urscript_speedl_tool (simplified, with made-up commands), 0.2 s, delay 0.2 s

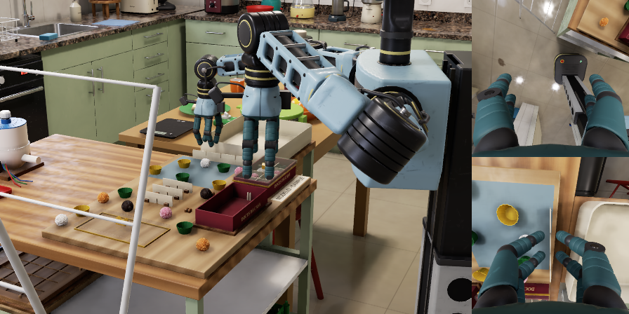R -81 624 1932, 0 100 0, 39 0 92, 16, tips 19 -16 131, 19 16 131, -19 16 131, -19 -16 131. L 46 395 1117, 0 100 0, 11 0 99, 112, tips 19 66 131, 19 -66 131, -19 -66 131, -19 66 131. Base. Camera 708, 0 33 94, 100 0 0

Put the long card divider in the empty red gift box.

right: speedl(in_tool([0.001, -0.002, 0.083, 0.00, 0.00, 0.00]), a=5)
right: rq_move(219)
right: set_thumb([0.000, 0.000, 0.000])
right: set_index([0.000, 0.000, 0.000])
right: set_middle([0.000, 0.000, 0.000])
right: set_ring([0.000, 0.000, 0.000])
left: speedl(in_tool([0.000, 0.000, 0.000, 0.00, 0.00, 0.00]), a=5)
left: rq_move(0)
left: set_thumb([0.000, 0.000, 0.000])
left: set_index([0.000, 0.000, 0.000])
left: set_middle([0.000, 0.000, 0.000])
left: set_ring([0.000, 0.000, 0.000])
set_base([0.000, 0.000, 0.00])
